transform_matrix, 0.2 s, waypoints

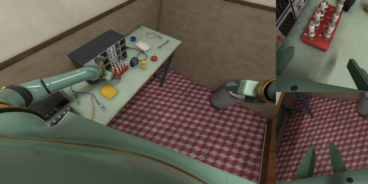R 460 -278 1065, 57 7 -82, 11 -99 -1, 28. L 499 353 863, 61 -8 -79, -12 -99 1, 108. Base. Camera 107 23 1431, 49 17 -86, 33 -94 0
right matrix: 0.816 0.109 0.567 0.460 0.084 -0.994 0.070 -0.278 0.571 -0.009 -0.821 1.065; gripper: 0.028
left matrix: 0.786 -0.116 0.607 0.499 -0.086 -0.993 -0.078 0.353 0.612 0.009 -0.791 0.863; gripper: 0.108
base: 0.000 0.000 0.000

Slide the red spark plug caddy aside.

left matrix: 0.786 -0.116 0.607 0.511 -0.086 -0.993 -0.078 0.353 0.612 0.009 -0.791 0.856
